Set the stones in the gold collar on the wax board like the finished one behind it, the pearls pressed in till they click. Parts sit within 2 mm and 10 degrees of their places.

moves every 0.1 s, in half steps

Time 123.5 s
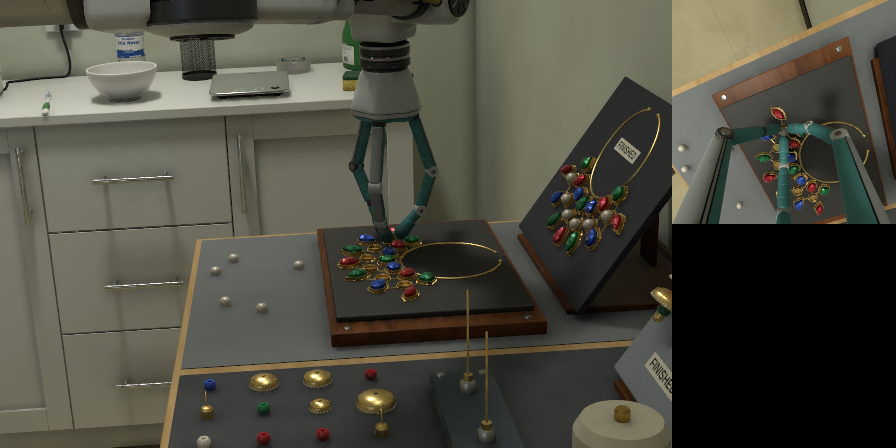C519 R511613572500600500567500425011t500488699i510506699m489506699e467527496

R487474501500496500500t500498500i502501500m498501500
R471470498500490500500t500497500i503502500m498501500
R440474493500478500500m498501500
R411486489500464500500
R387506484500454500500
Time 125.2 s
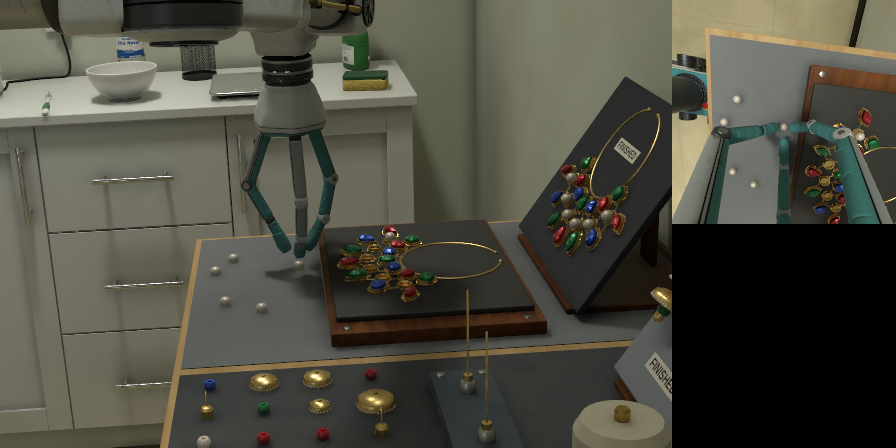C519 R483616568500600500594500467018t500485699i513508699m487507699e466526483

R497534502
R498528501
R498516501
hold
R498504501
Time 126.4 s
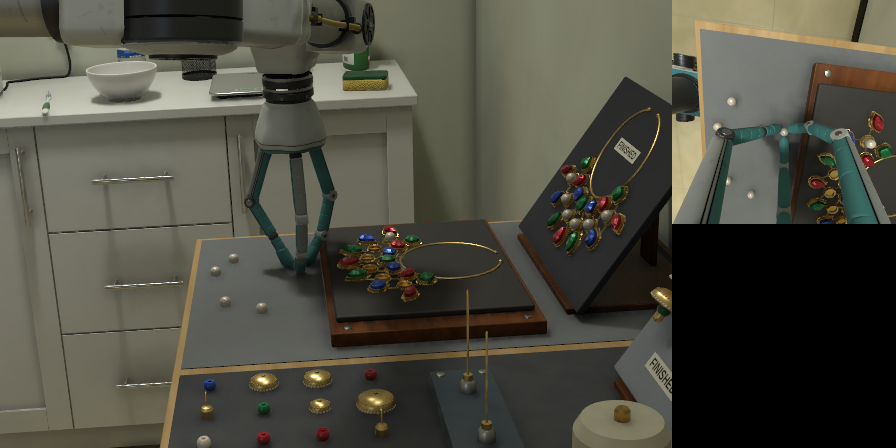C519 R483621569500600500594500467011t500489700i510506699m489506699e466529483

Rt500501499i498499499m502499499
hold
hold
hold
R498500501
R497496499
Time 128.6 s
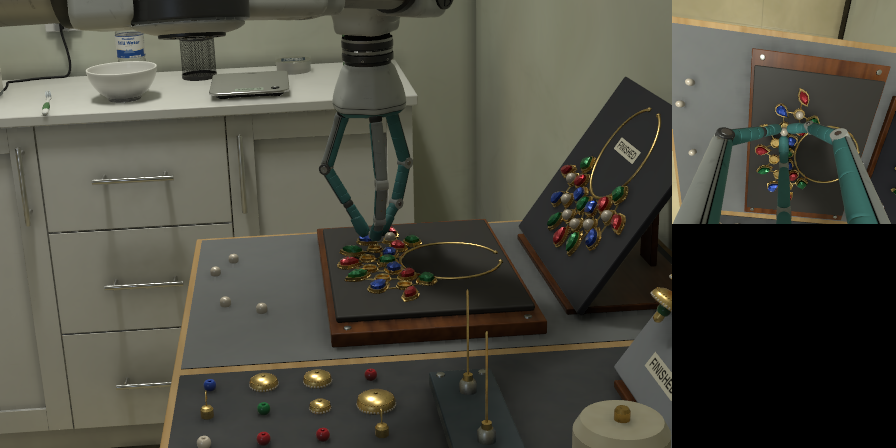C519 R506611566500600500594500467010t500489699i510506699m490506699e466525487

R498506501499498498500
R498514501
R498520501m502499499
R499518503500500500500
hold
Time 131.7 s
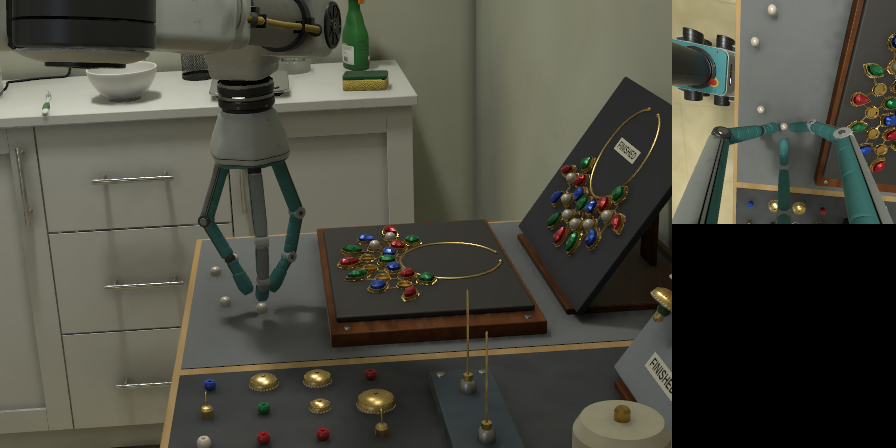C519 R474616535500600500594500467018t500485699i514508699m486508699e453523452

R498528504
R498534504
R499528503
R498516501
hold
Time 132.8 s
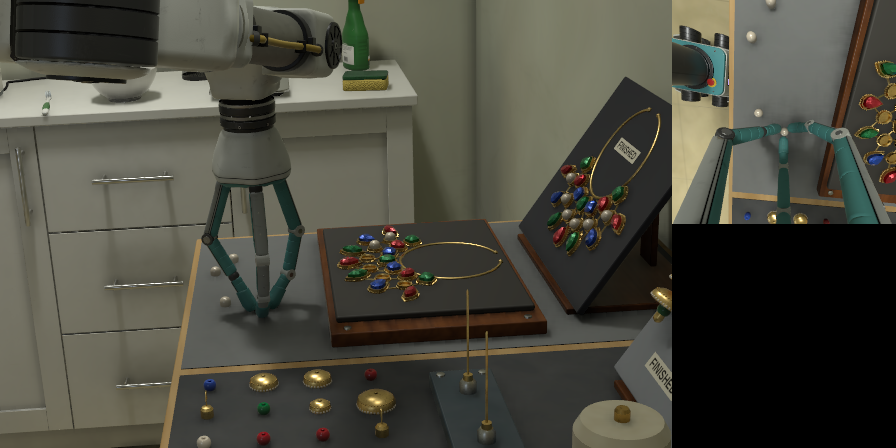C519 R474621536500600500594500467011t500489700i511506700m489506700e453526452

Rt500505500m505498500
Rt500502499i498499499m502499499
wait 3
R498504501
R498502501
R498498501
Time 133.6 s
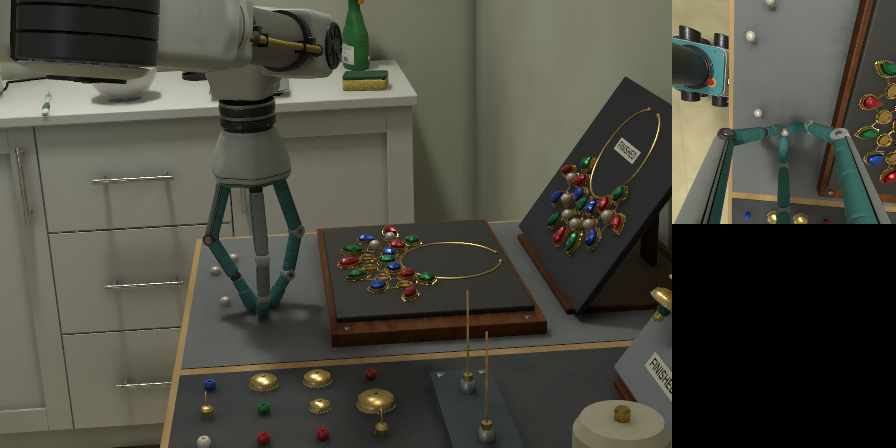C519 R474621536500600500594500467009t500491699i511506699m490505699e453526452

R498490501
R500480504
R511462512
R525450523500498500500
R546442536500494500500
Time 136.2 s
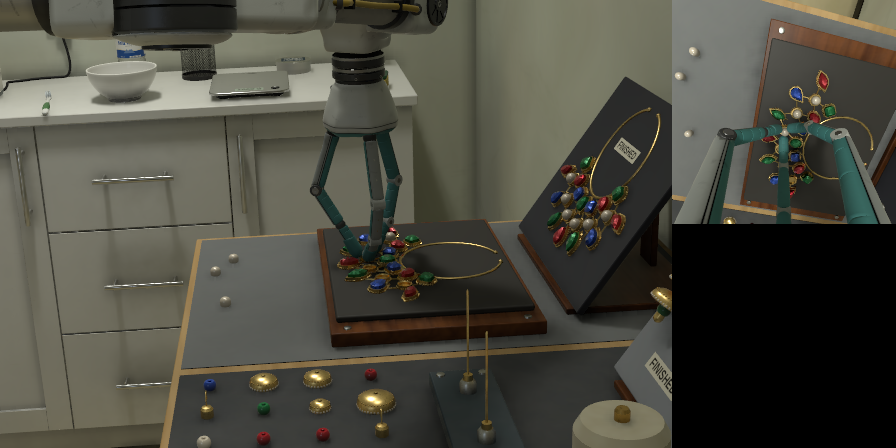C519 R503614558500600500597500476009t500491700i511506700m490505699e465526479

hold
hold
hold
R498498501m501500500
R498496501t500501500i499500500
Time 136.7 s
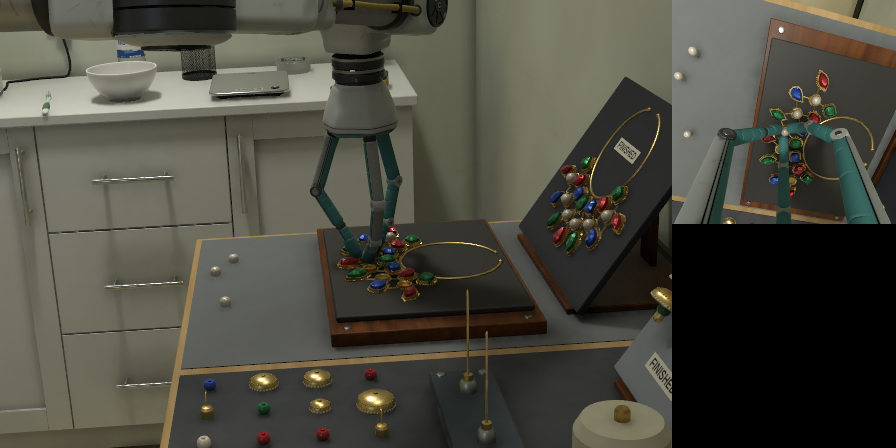C519 R504614557500600500597500476009t500491700i511506699m490505700e465526479

R498490501t500499500i501500500m499500500
R496482500500502500500t500498500i501501500m499501500
R485472497500506500500t500498500i502501500m498501500
R469466490500516500500t500495500i503502500m496502500
R446468483500540500500i502501500m498501500
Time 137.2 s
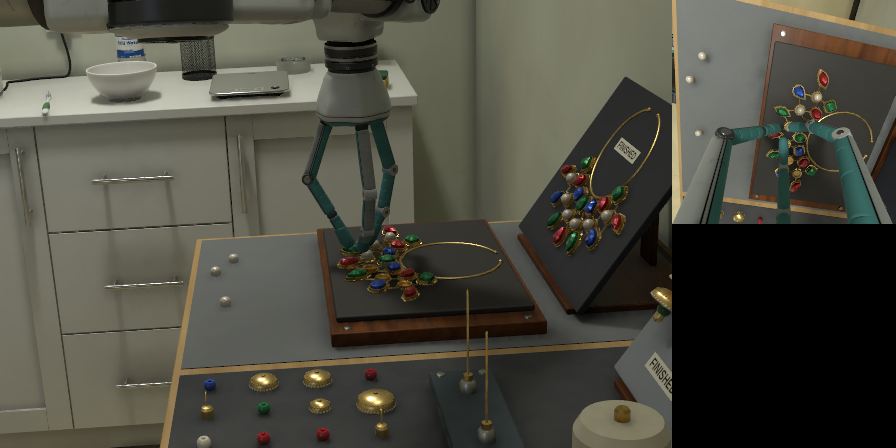C519 R502611557500600500596500473015t500487700i513507700m487507700e464524477

R425478474500564500500m499501500
R410488469500584500500
R404494465501592502500e478484446
R403500464501596502500
R403506464499598503500
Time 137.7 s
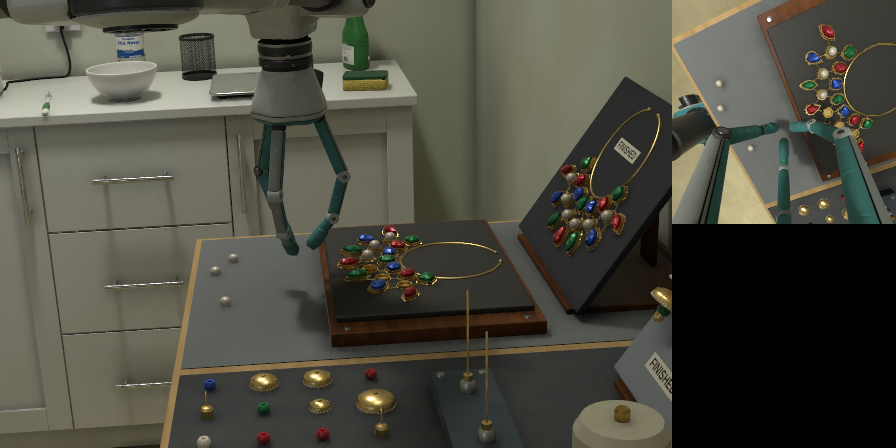C519 R482608549501600501560500420018t500485700i514508700m486508700e460519465

R404518465499598503500
R407530466499598503500
R417534472500592500500
R431532477500584500500e486508471
R455522487500560500500
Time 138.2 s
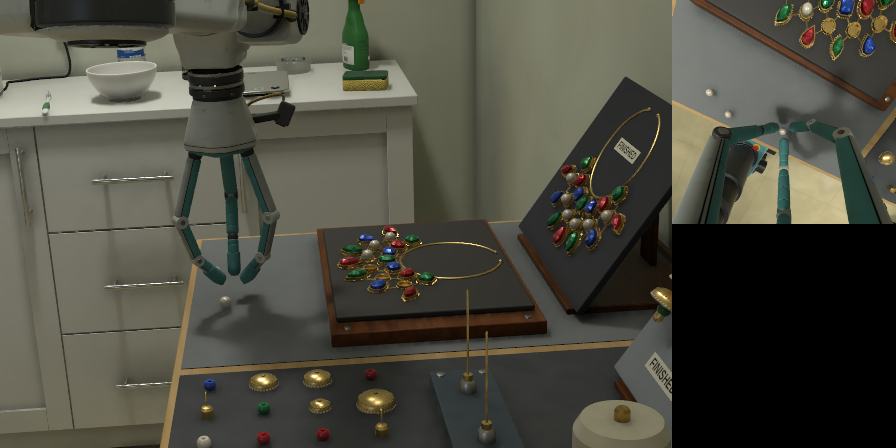C519 R464614542501600500497500400018t500485700i514508700m486508700e456521457

R475512493498538501500
hold
hold
R498500501
hold
hold
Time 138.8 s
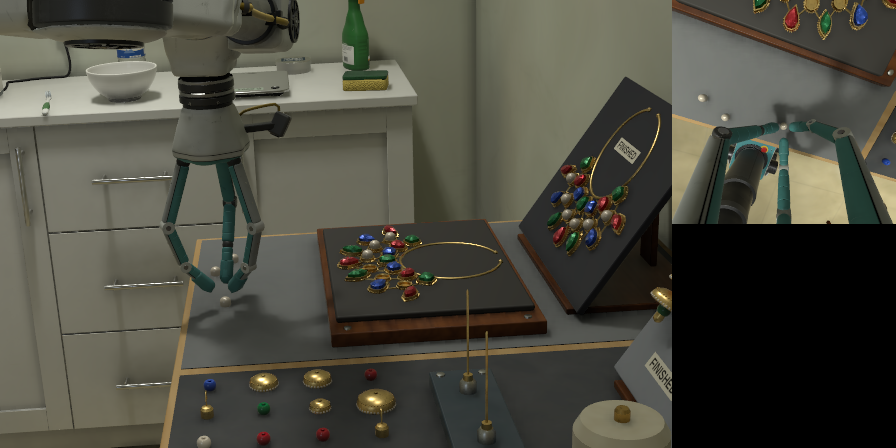C519 R462616541500600499486500401018t500485700i514508700m486508700e455521456

R499514503
R499530503
R499536503501500502500
R499528503
R498514501
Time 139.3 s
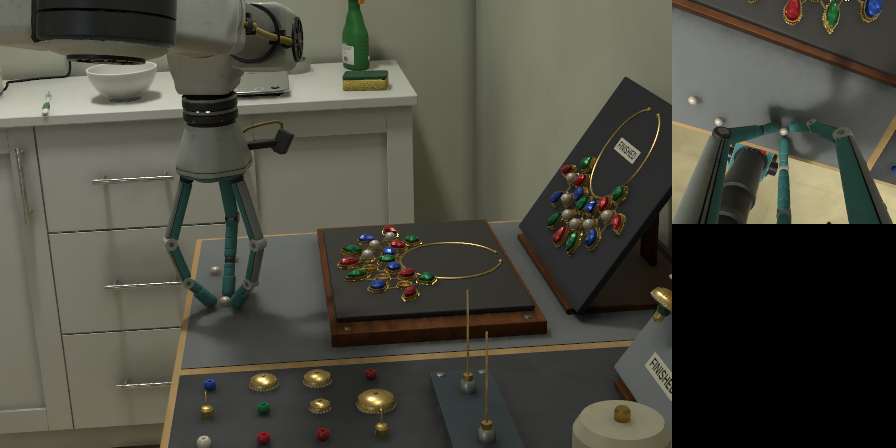C519 R463620541500600500486500401018t500485700i514508700m486508700e456524457

hold
R498506501
hold
Rt500499500
Rt500503500i498499500m502499500
Rt500505500i496498500m504498500
hold
Rt500505500i496498500m504498500
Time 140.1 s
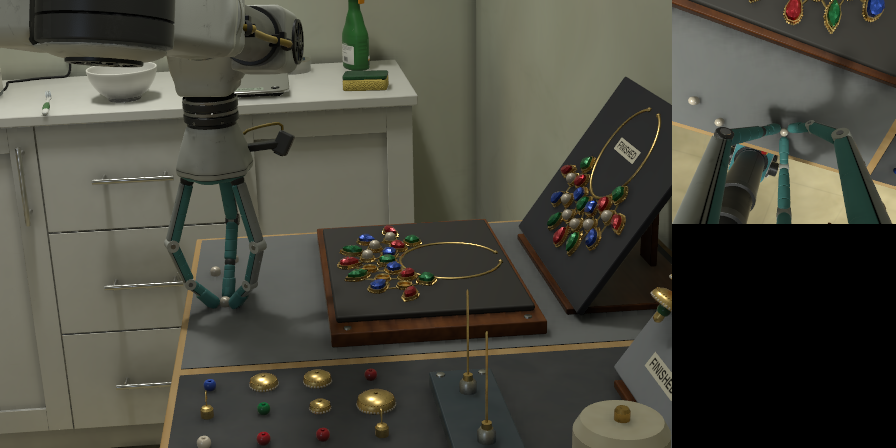C519 R463621542500600500486500401012t500488699i511506699m489506699e456524457

Rt500505500i496498500m504498500
Rt500501500m499500500
Rt500501499i499499499m501499499
hold
hold
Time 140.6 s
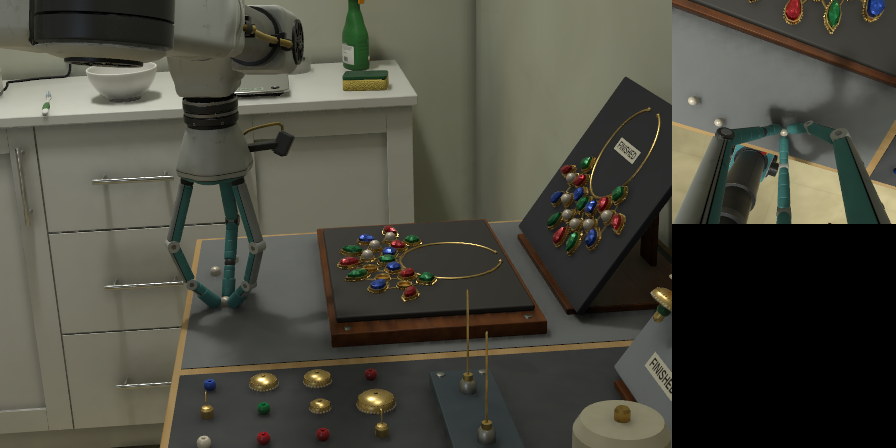C519 R463621542500600500486500401010t500489699i510506699m490506699e456524456

R497502502
R497498502
R498488501
R501478502
R515462505i499500500
R535452508
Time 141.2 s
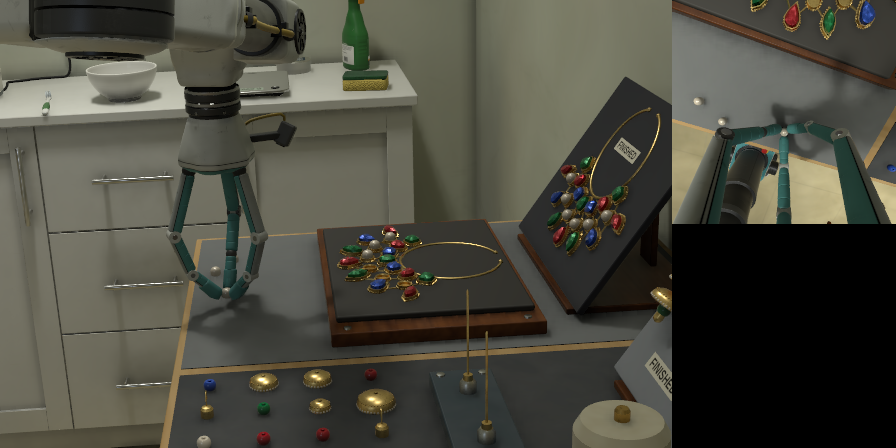C519 R463618542499600500486500401010t500489699i510506699m490506699e456523456

R565442513
R589442518t500501500i499499500
R608454523e513482527
R616474525m502500500e520492542
R620490523
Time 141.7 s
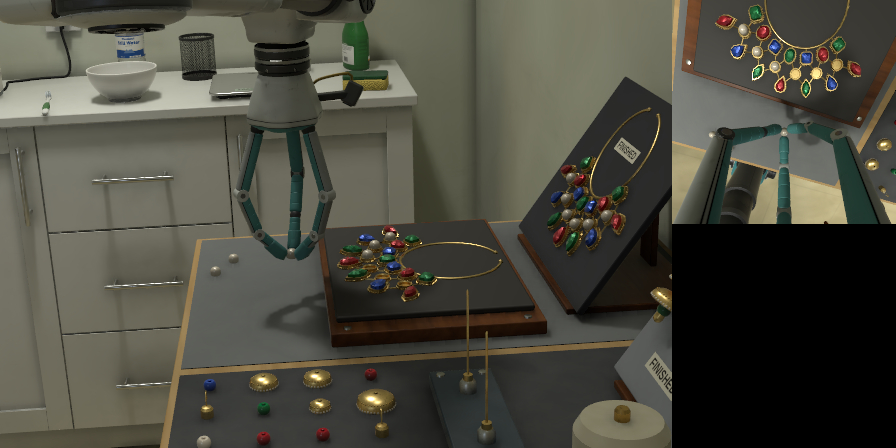C519 R485608546499600500486500401010t500489699i510506699m490506699e458519462

R615500524
R602508520501500497500m501499500
R582512518
R553512511
R526508506
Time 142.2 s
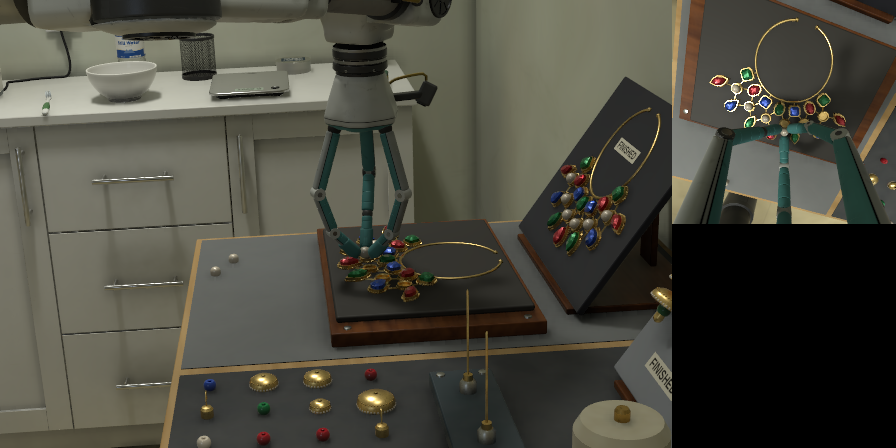C519 R503610549499600500486500401010t500489699i510506699m490506699e462522472

hold
hold
hold
R498506504499500498500
R498514504
R498520504
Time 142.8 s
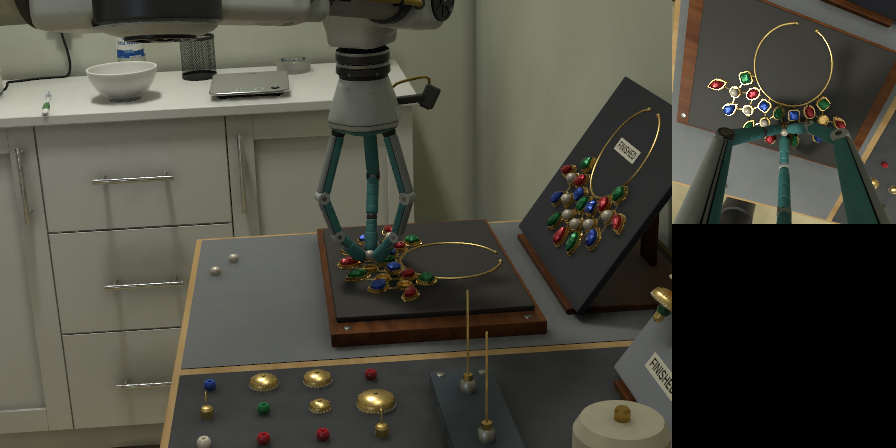C519 R505611549500600500486500401010t500489699i510506699m490506699e463523472

R498518501
hold
hold
hold
hold
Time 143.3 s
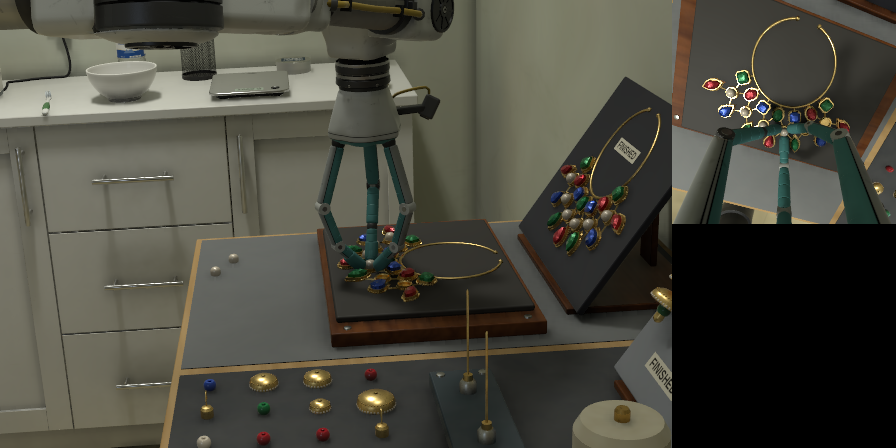C519 R505614549500600500486500401010t500489699i510506699m490506699e463524472

R497496502t500501500m501500500
R497488502t500499500i501500500m499500500
R497480502t500498500i501501500m499501500
R490470506t500497500i502501500m498501500
R475466510t500497500i503502500m497502500
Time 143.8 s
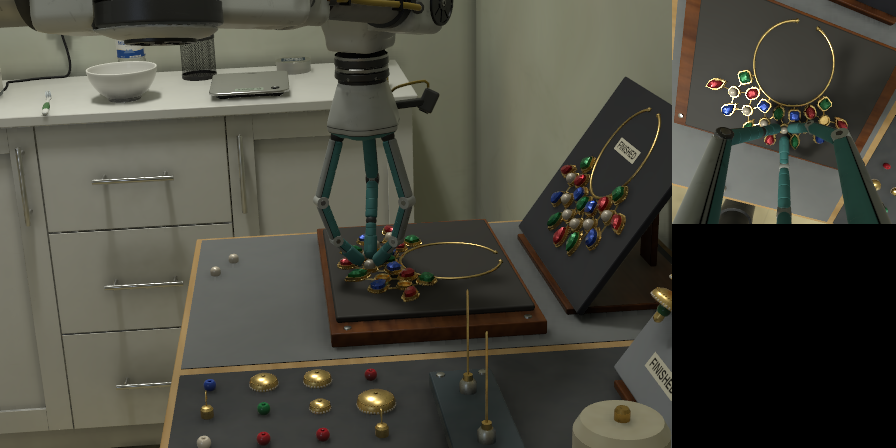C519 R504612549500600500486500401013t500487699i511507699m489507700e463523472

R451470519500498500500t500497500i502501500m498501500
R425478527500496500500
R401488536500494500500e498486497
R390494541500492500500e499484503
R383500545
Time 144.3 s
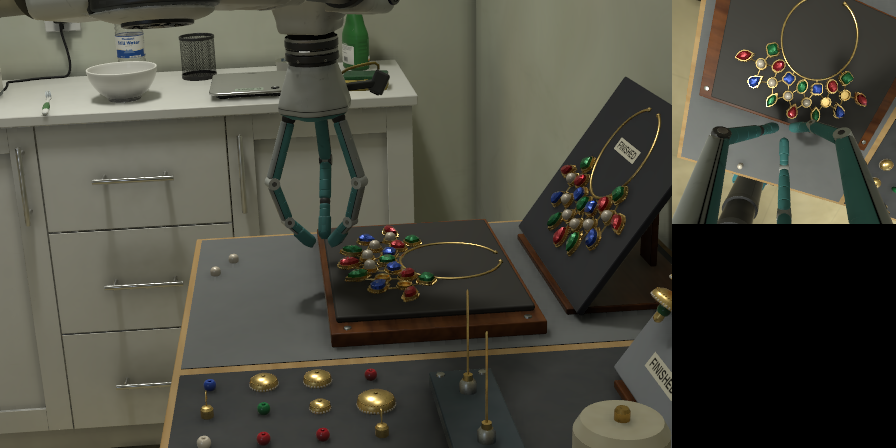C519 R489608555501600500489500401018t500484699i513508699m487508700e462519471

R381506546498494501500
R380520544499494503500
R386532543501492502500
R399536537501492502500
R419532531500494500500
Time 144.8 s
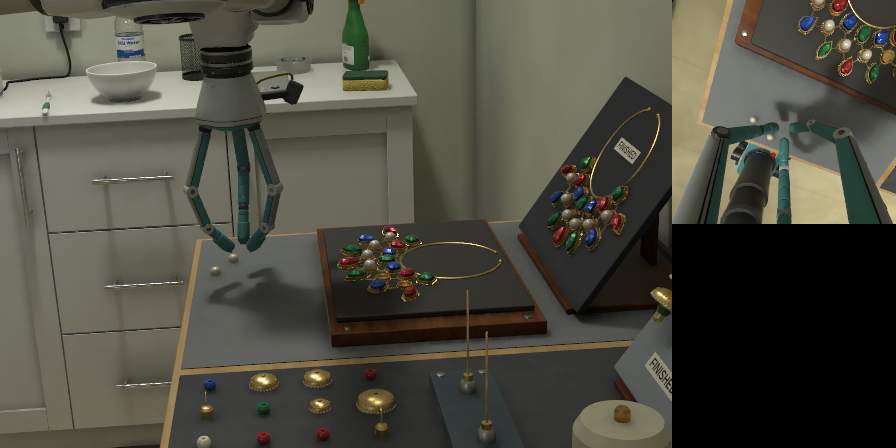C519 R466612563500600500493500400018t500484699i513508699m487508700e464520477

R446522519
R471512510
R489506504
hold
hold
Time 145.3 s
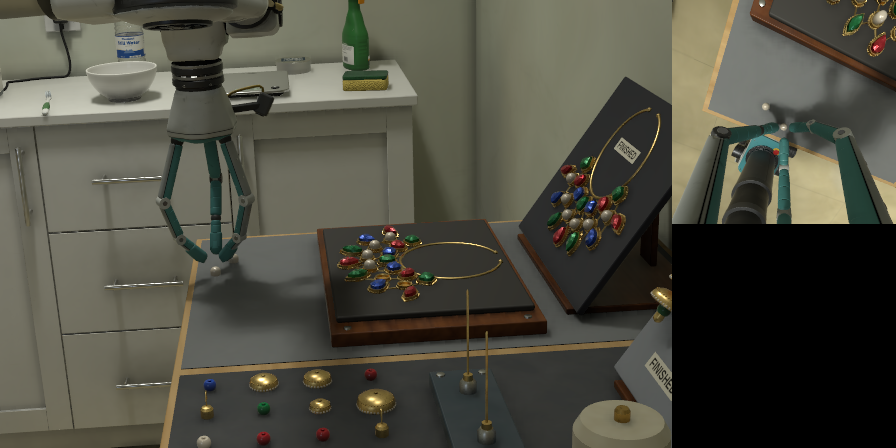C519 R457616566500600500495500400018t500484699i513508699m487508700e465521481

hold
R498514501
R498528501
R497534502
R498528501500498500500
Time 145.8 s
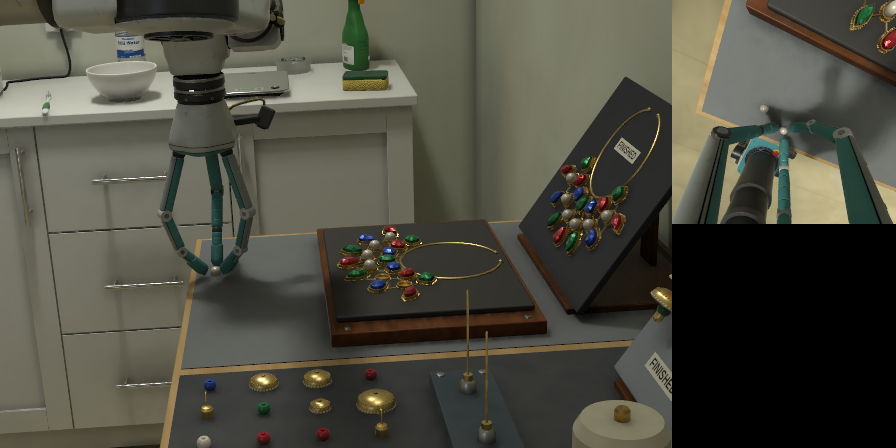C519 R457620566500600500495500400018t500484699i513508699m487508700e465524481

hold
R498506501
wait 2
Rt500504500i497498500m503498500
hold
Rt500504500i497498500
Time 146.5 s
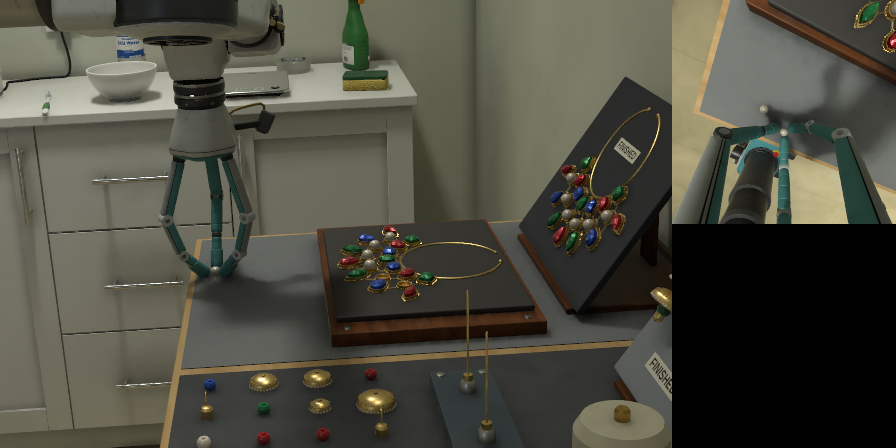C519 R457621566500600500496500400013t500487699i511507699m489507699e465525481

Rt500504500i497498500m503498500
Rt500504500i497498500
Rt500504500m503498500
Rt500501500i499499500m501499500
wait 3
R498504501
R498500501
R498494501
R498486501e499488494
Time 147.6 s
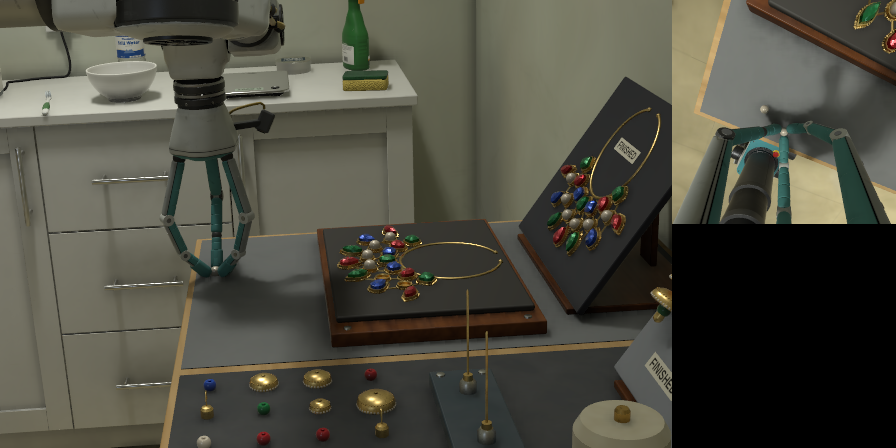C519 R457621566500600500496500400010t500489700i510506699m490506699e465525481

R507472496e496480489
R524458489e492474479
R549446476
R576436463
R598442453m501500499
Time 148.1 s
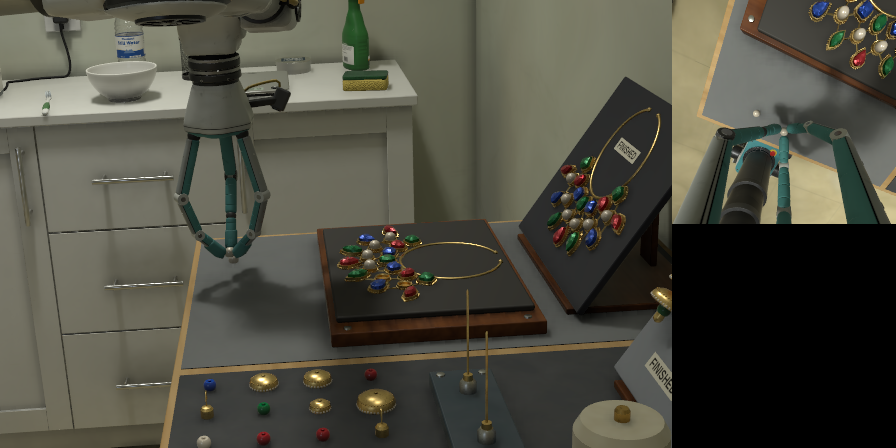C519 R464612563500600500496500400010t500489700i510506699m490506699e464519476

R610460446
R614480446i499500499
R616492445
R616498445
R614502446e495512484
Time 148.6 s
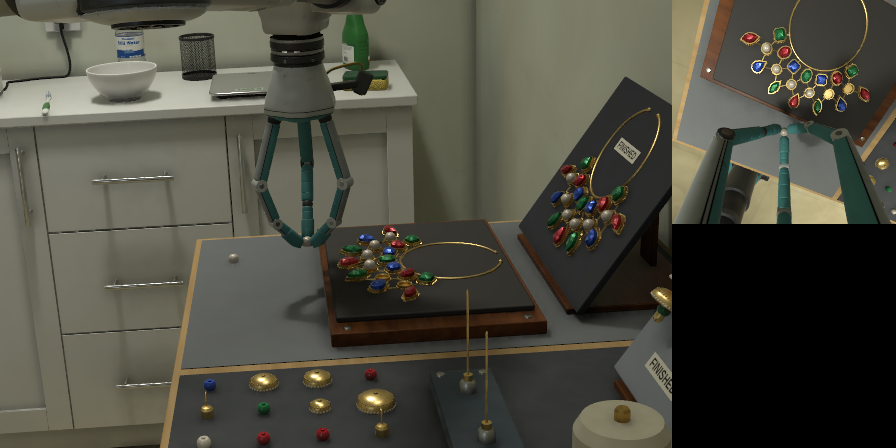C519 R489607551500600500496500400010t500489700i510506699m490506699e461520468

R604510449e499512494
R590514455
R565514469
R537512483
R515506494
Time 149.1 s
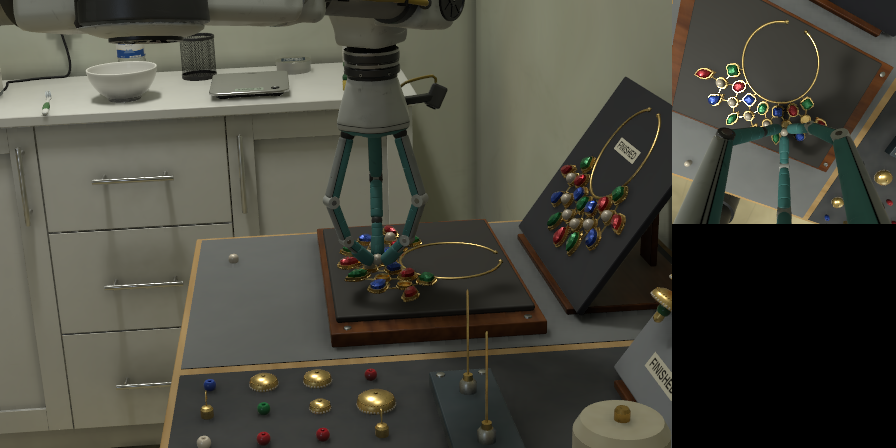C519 R507610542500600500496500400010t500489700i510506699m490506699e461522467

R504502500
hold
hold
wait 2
R497506502m500499500
R497514502
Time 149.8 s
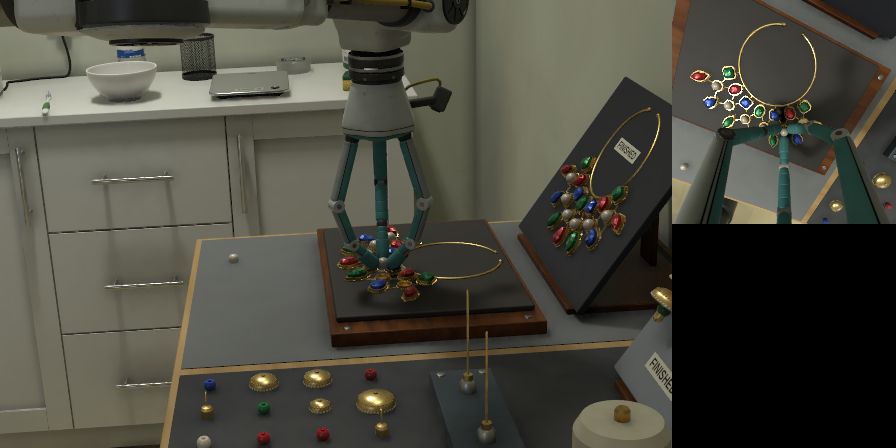C519 R508611541500600500496500400010t500489700i510506699m490506699e461522467

R496518500
R497516502m501500500
hold
hold
Rt500501499i499499500m501499500
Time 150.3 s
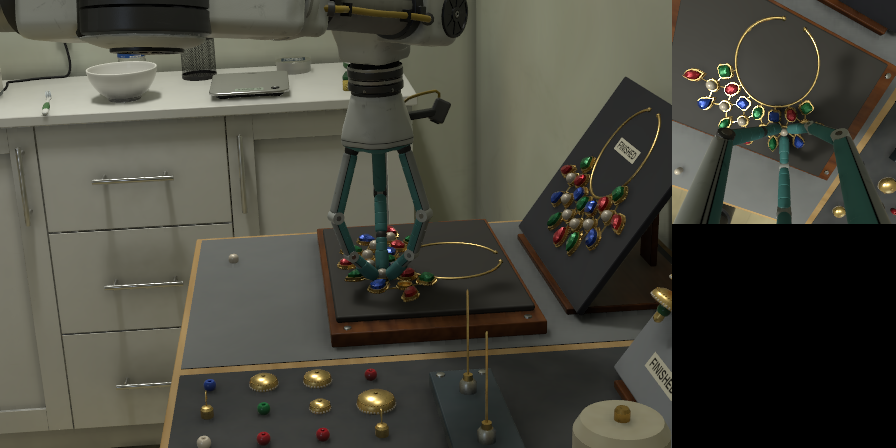C519 R508614541500600500496500400010t500489700i510506699m490506699e461524467

hold
hold
hold
R498494501t500500501i500500499m500501500
R498488501t500499501i501501500m499501500
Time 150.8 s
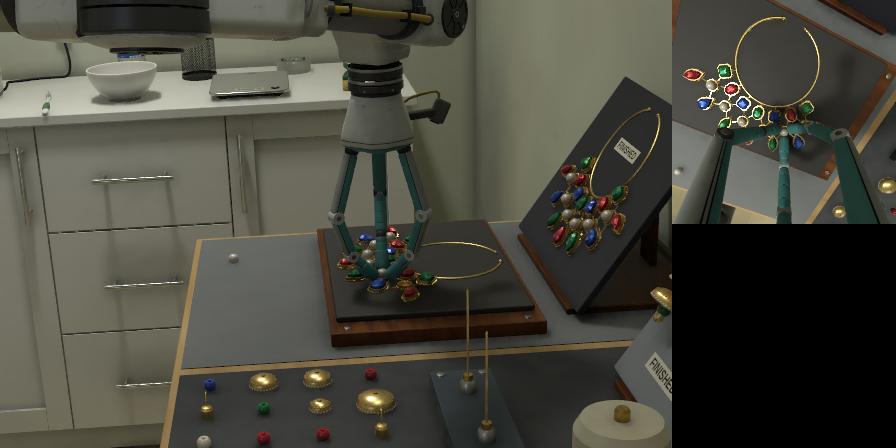C519 R508614541500600500496500400010t500489699i510506699m490506699e461524467

R497480502t500498500i502501500m498501500
R489472509t500497500i503502500m497501500
R476466518500496500500t500496500i502501500
R452468537500486500500
R427474558500478500500
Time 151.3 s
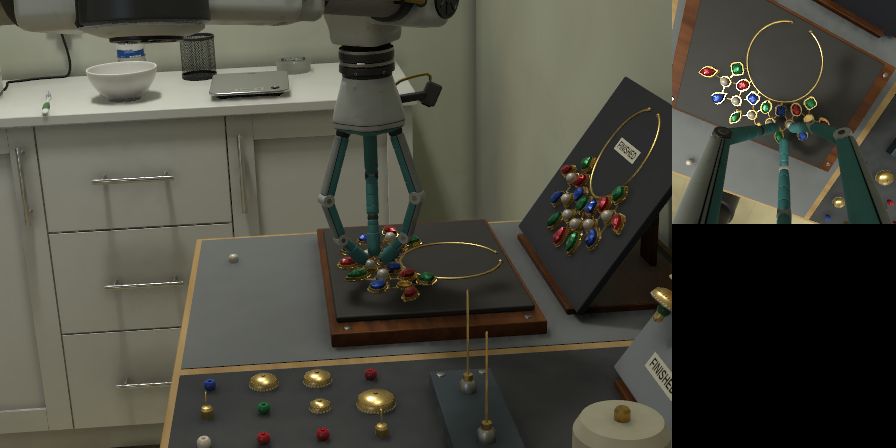C519 R505609544500600500499500400018t500484700i513508699m487508699e461521467

R405486576498472501500i501500501
R392494585498468501500e513488539
R385500589498466501500
R384506590500466500500
R384520588500468500500
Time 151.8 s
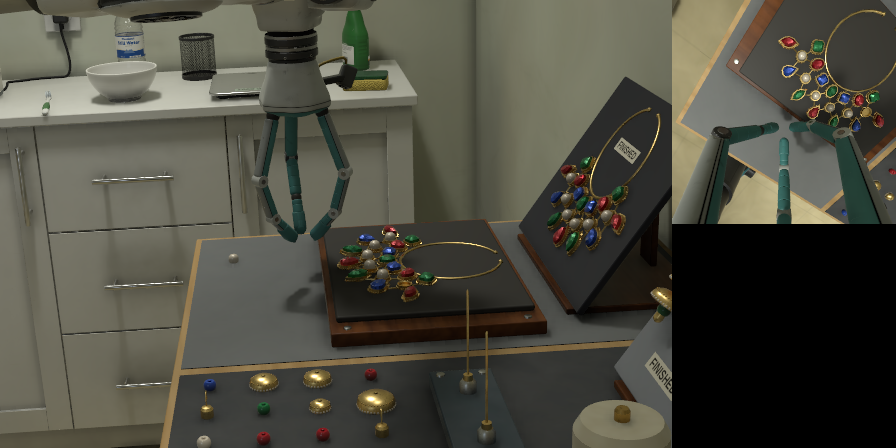C519 R485608559500600500519500402019t500484700i514508700m487508699e463519476

R388532586501468502500
R401536576501468502500
R420532562501472502500
R447524540500480500500
R471514521500488500500
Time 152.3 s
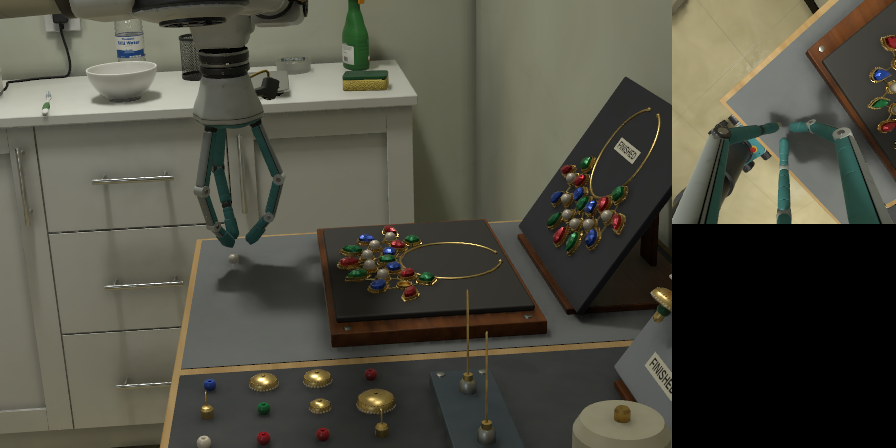C519 R463615576500600500542500409019t500484700i514508700m487508699e467522490

hold
hold
hold
R498516501
R498530501
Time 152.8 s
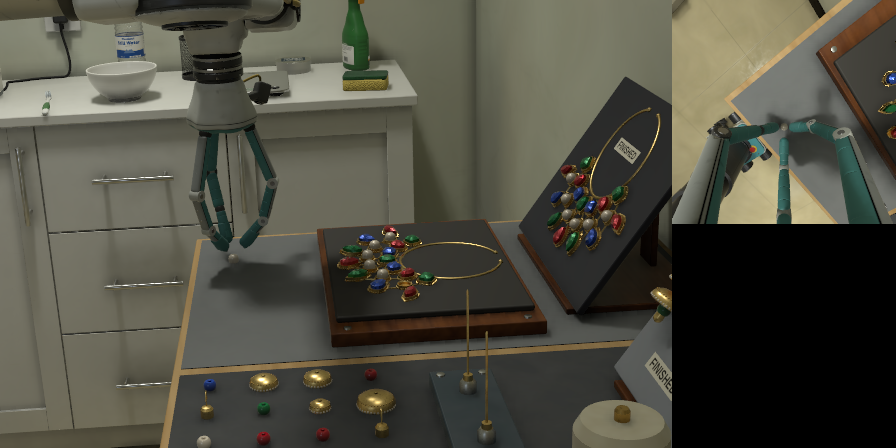C519 R462616577500600500545500410019t500484700i514508700m487508699e467523491

R498538501
R499528503
R499516503
hold
hold
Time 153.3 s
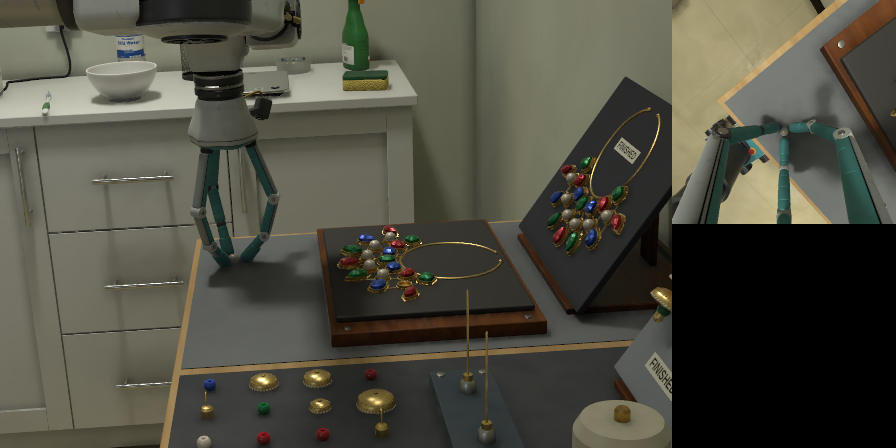C519 R462621577500600500545500410018t500485699i513508699m487508699e467526491

Rt500503500i498498500m502499500
Rt500505500i496497500m504498500
hold
Rt500505500i496497500m504498500
Rt500505500i496497500m504498500
Rt500501500i500499500m500499500
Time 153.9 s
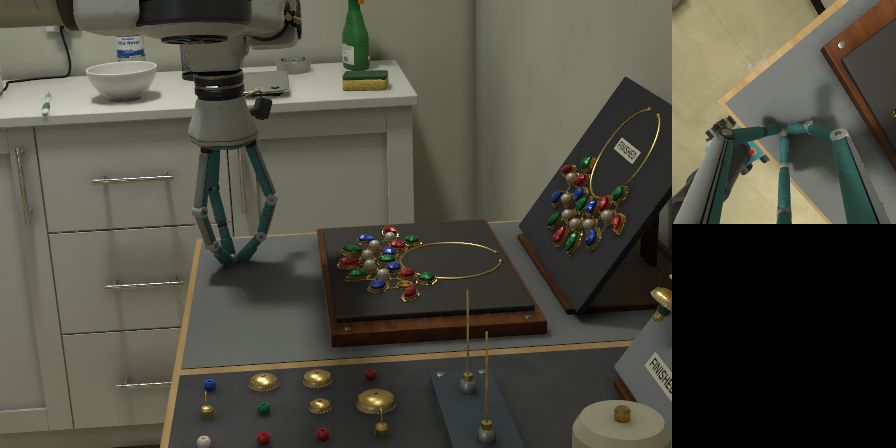C519 R462621577500600500545500410009t500489700i510506700m490506700e467526491

Rt500501499i499499499m501499499
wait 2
R498502501
R498498501
R500490500
R501478497
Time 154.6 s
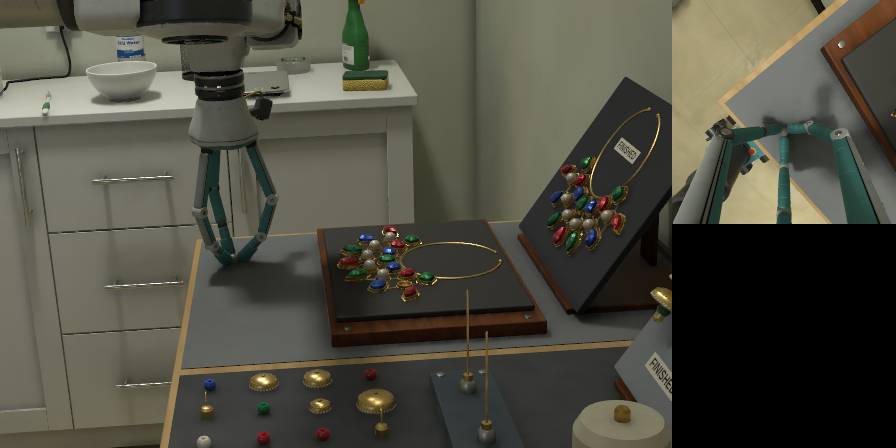C519 R462621577500600500545500410010t500489699i510506699m490506699e467526491

R512462489
R528452477e493470465
R554442457e489466449
R574438441e484468433
R590450427t500501500e482480429
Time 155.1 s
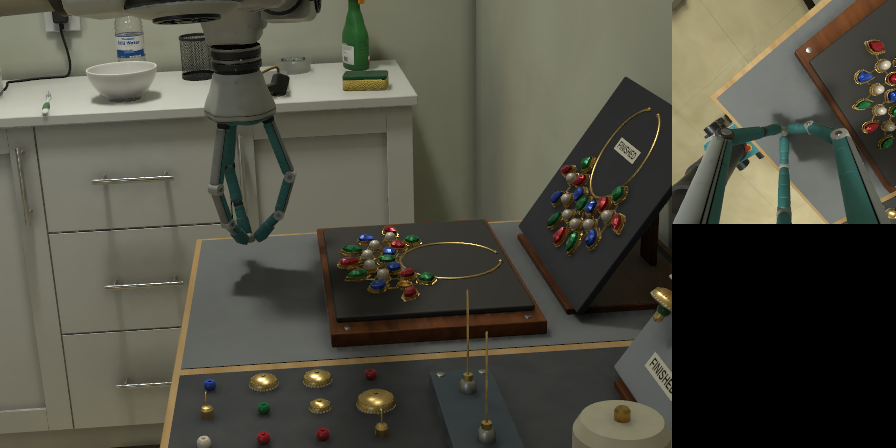C519 R470611570500600500545500410010t500489699i510506699m490506699e465520483

R594470423e482492432
R597486421i498500500
R598494422
R600498421
R600500421
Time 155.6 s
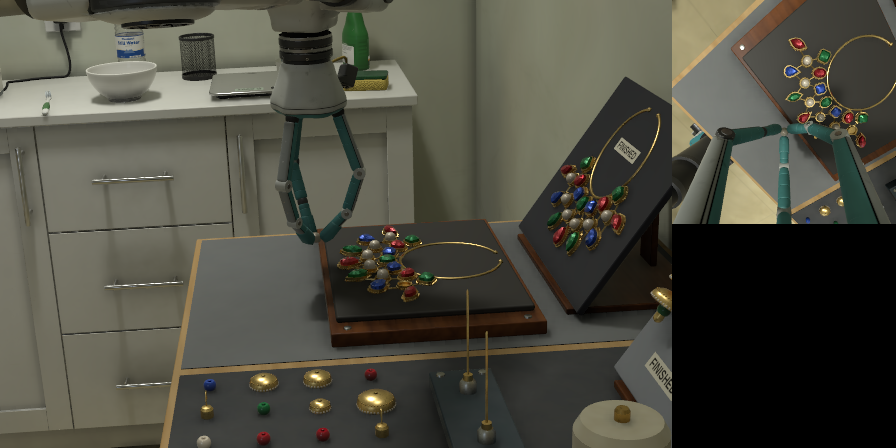C519 R491607553499600500545500410010t500489699i510506699m490506699e462520471

R597502421
R594506423
R581512432
R567516448i499499499
R541512467
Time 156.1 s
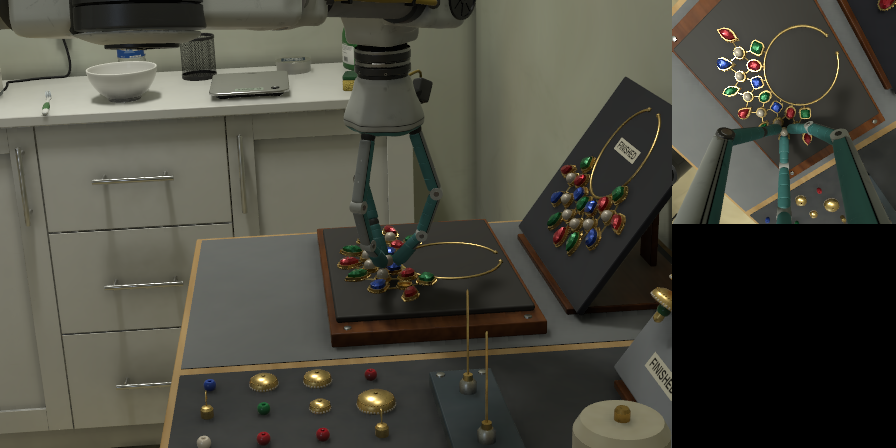C519 R511609537499600500544501410010t500489699i510506699m490506699e460523465

R522508485
R507502496
Rm501500500
hold
R497498502
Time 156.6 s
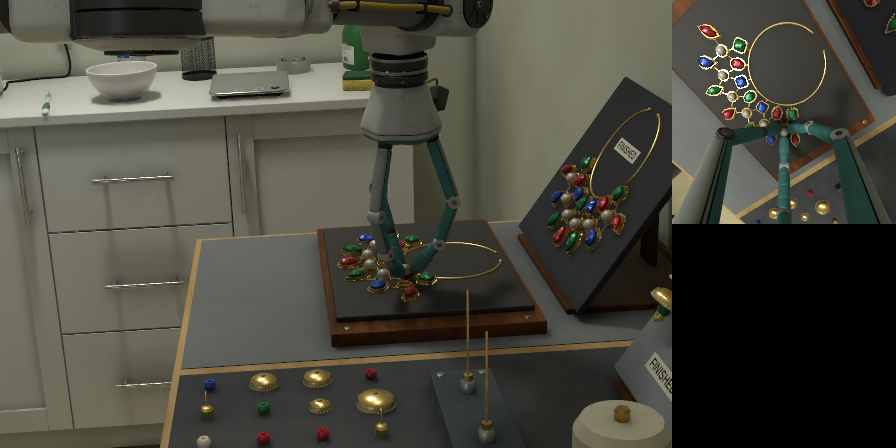C519 R514611535500600500545500410010t500489699i510506699m490506699e460524465

hold
R497500502
R498506501
R498514501
R498518501
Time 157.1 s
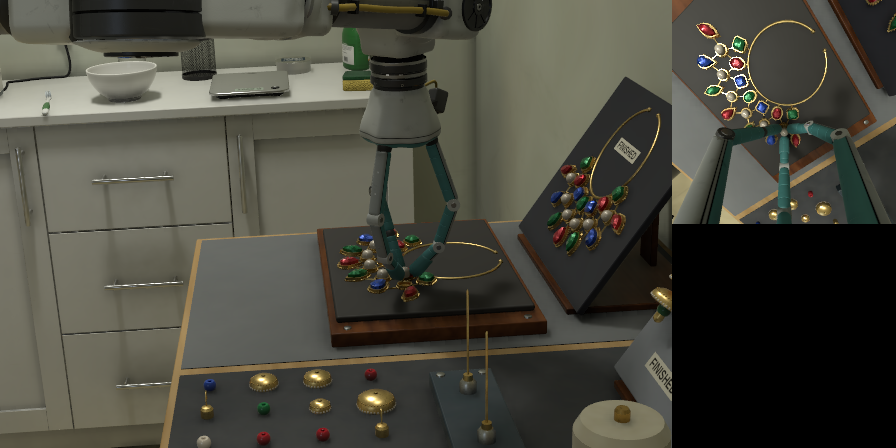C519 R514612535500600500545500410010t500489699i510506699m490506699e460525465

R498516504m502499500
R498510504i499499500
hold
Rm501499500
hold
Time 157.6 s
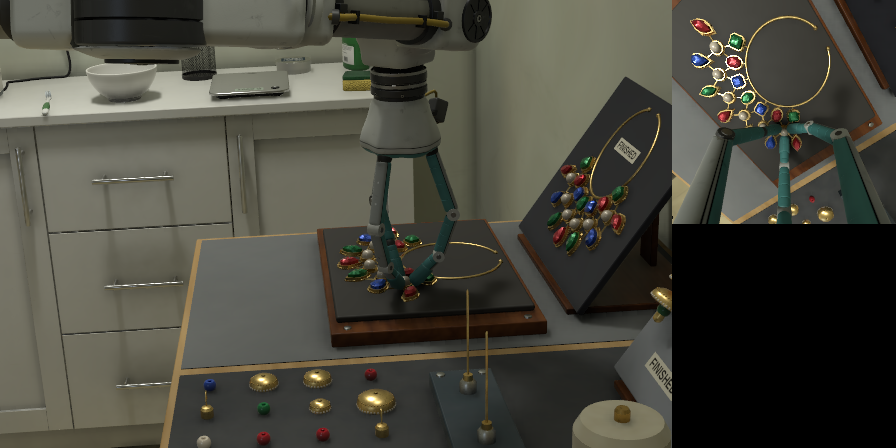C519 R514614535500600500545500410010t500489699i510506699m491506699e460526466

hold
R498498501i499500500m500499500
R498494501t500499500i500500501m500500499
R498488501i501501500m499501500
R498482501t500498500i502501500m498501500
R498474504t500498500m498501500
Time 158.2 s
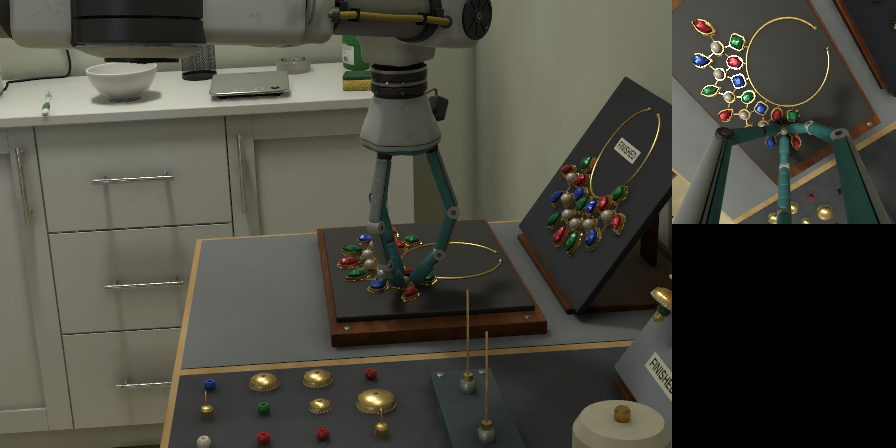C519 R514613535500600500545500410012t500488699i511507699m490507699e460525465

R498472504t500498500m498501500
R498476504
R498482501m499500500
hold
hold
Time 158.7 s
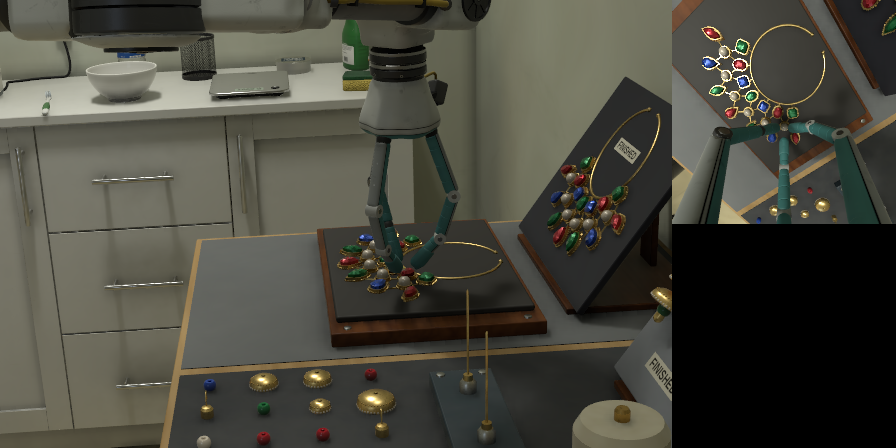C519 R514609535500600500545500410015t500486699i512507700m488507699e460523465

hold
R498500501t500503500i498498500m502499500
R500502500t500505500i496497500m504498500
R500506500
R498508501t500505500i496498500m504498500
R497510502t500505500i496498500m504497500
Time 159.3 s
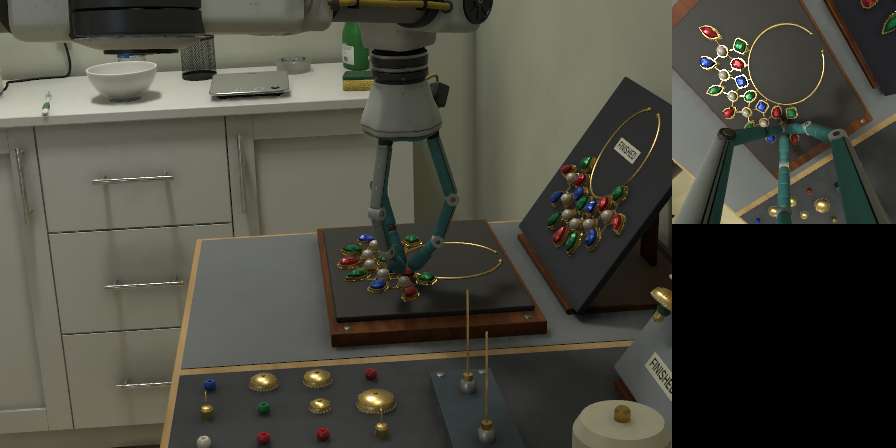C519 R514610535500600500545500410007t500491699i508505699m491505699e460524465

R497512502t500505500i496498500m504497500
R498516501t500504500i495498500m504497500
R498518501t500501499i498499499m501499499e501506502
R498518501t500506498i493496497m506496497
R498518501t500509497i490493496m510494496
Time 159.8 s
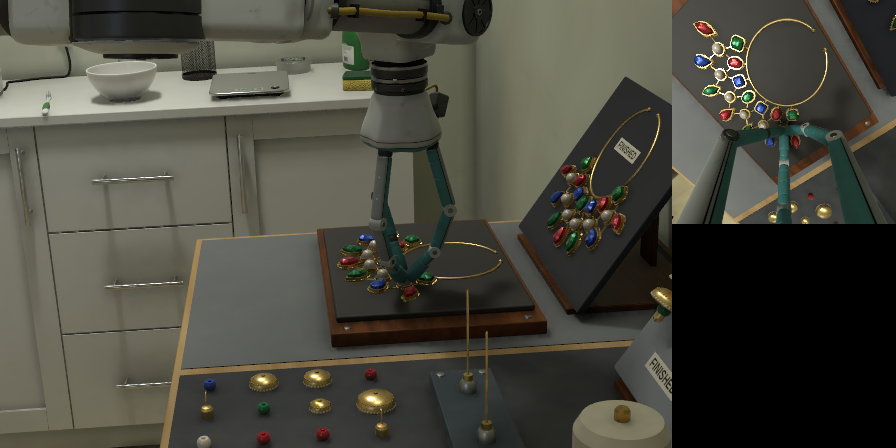C519 R514613535500600500545500410000t500495699i505504700m494504699e460525465

R498518501i490493496
hold
hold
R499502498
R497490499
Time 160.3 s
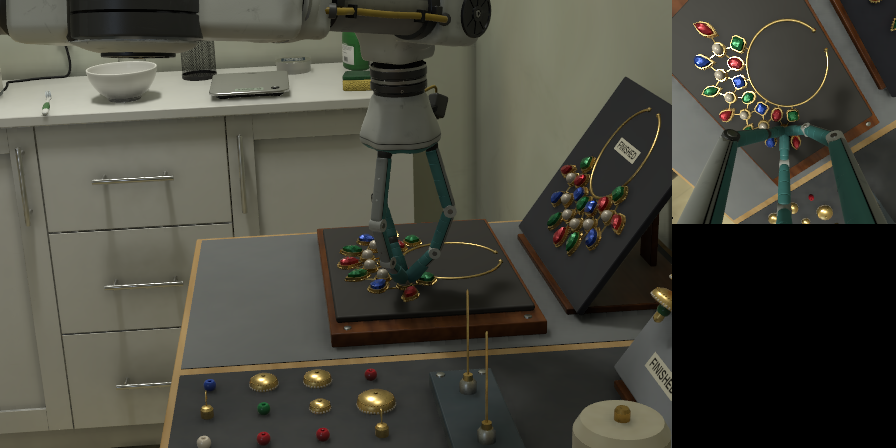C519 R514613535500600500545500410000t500496699i505504700m495504699e460525466

R491480505
R485476513
R472480528i489493495m511493495
R465490536t500510496i488492494m512493494
R469502534t500511496i486491494m513492494
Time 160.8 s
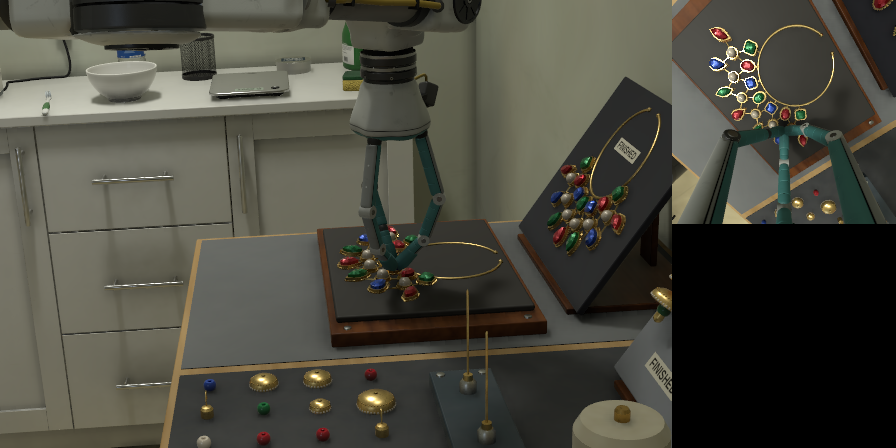C519 R511610537500600500544500410000t500496699i505503700m495503699e460523466

R479510524t500512495i485491493m514491493
R490518510t500513495i484490493m516490493
R495522503t500514494i482489492m517490492
R498522501t500506498i492494497m508495497
R498520501t500507497i491494496
